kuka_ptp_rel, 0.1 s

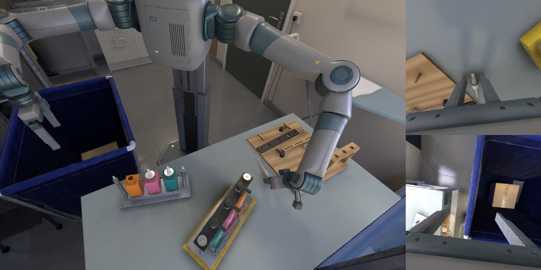R joints 84 57 -92 109 -96 84 -84, 565 -339 229, 0 0 -100, -70 -71 0, 128. L joints 70 69 -114 78 110 -71 27, 369 564 21, -44 -23 -87, 47 -88 0, 37. Torso joints 860. Base. Camera 865 381 789, -64 -20 -74, -30 95 1

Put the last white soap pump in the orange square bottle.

L: PTP_REL {A1 0.04, A2 0.08, A3 -0.02, A4 0.22, A5 -0.24, A6 0.22, A7 0.26}
L: GRIP(9.6)
